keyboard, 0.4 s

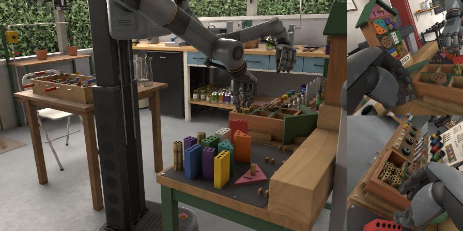R 228 305 1101, 1 100 1, 69 -1 72, 33, tips 17 22 124, 26 72 125, 6 71 125, -13 40 66. L 439 230 1366, -27 85 -46, -19 42 89, 10, tips 17 -34 123, 25 -60 124, 6 -60 125, -14 -60 121. Base. Camera 441, -1 29 96, 100 3 0

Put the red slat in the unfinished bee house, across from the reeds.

R> a12 f12 s23 q15 L> x1
